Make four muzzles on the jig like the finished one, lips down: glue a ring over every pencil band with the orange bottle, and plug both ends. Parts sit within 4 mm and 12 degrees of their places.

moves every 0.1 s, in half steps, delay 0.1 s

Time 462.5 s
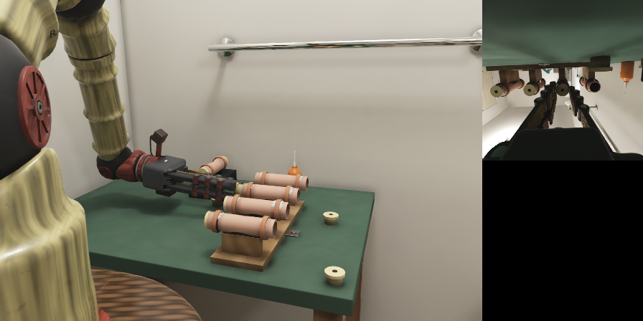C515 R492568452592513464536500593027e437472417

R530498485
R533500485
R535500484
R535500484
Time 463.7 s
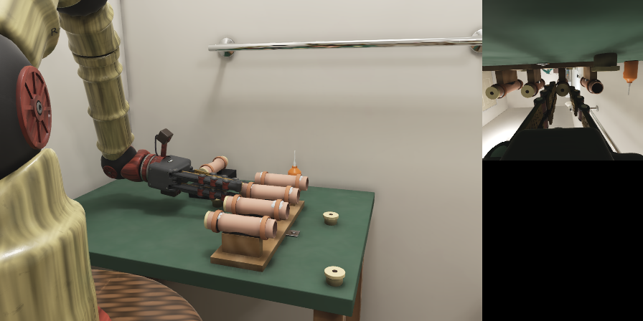C515 R495568451592513464536500593031e439471417

Re496510514
R497496499500500500508
R494494501
R487488505
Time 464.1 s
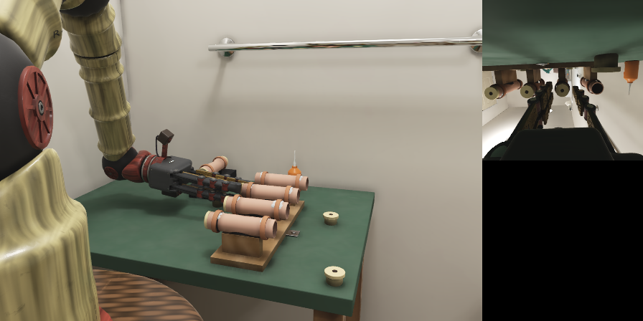C515 R495568451592512464536500593047e439472417

R479480512504504507500
R474474520506510515500
R478466527513518527500
R485466530519524537500
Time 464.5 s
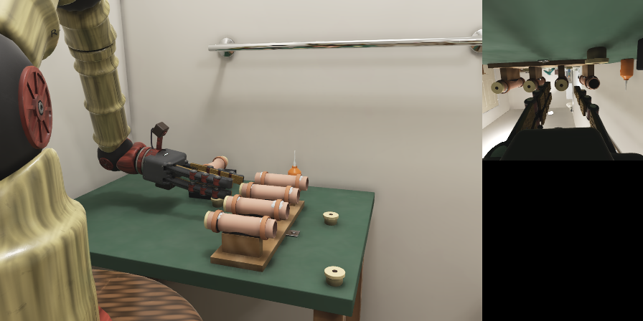C515 R491565453591517461539500592052e437469417

R495462531525530543500
R499464531529532546500
R504464530532534546500
R502464531535534544500
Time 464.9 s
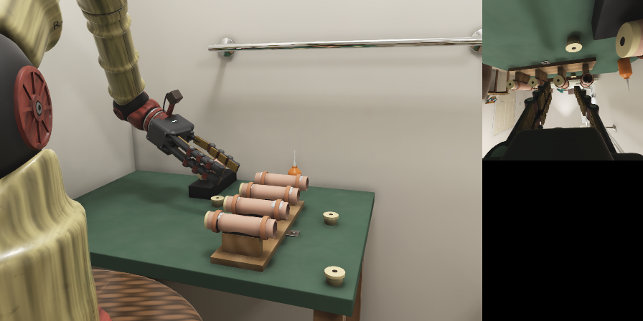C515 R488558460573548451556500583052e444457413

R503466529539534542500
R502468527539534540500
R502470527542534536500
R500472532543538533500
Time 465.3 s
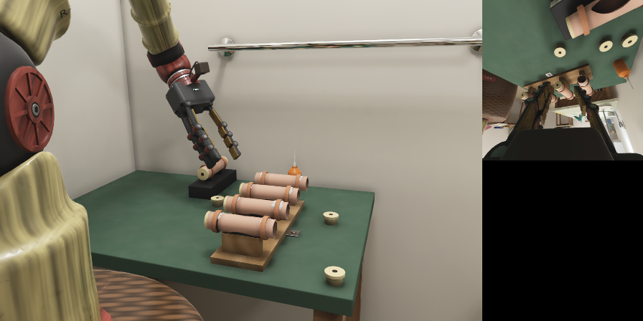C515 R488552466542578453575500567052e455445407

R495478540544544528500
R493486548544550523500
R488494555543556519500
R487498561543562514500
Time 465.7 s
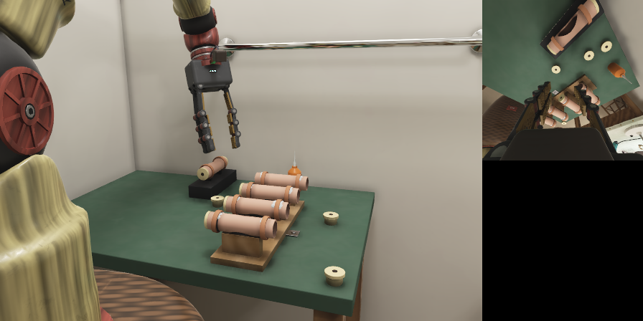C515 R487548475513595472591499541052e464437400

R483504561542564508500
R483508561541564504500
R479514559538562498500
R478520554535556496500
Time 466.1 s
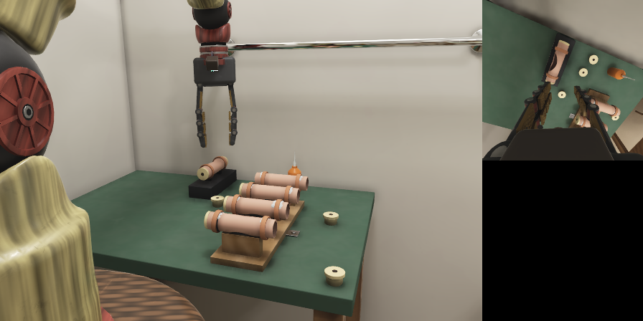C515 R485549488500600498600500498052e466434396

R480528542525544495500
R488530528518530494500
R494526513510516497500
R497518502
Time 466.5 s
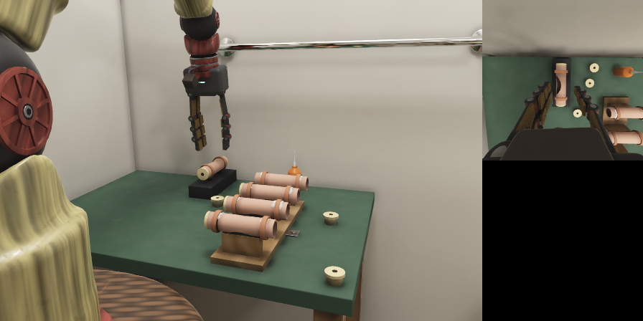C515 R482553497505599515595500468052e463434396

R500508496
R500502496
hold
hold
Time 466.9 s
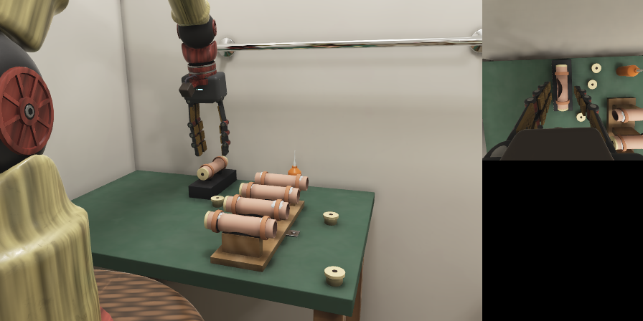C515 R481557498507598518593500464052e463435396

hold
hold
hold
R498496497
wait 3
R499506498500502500500
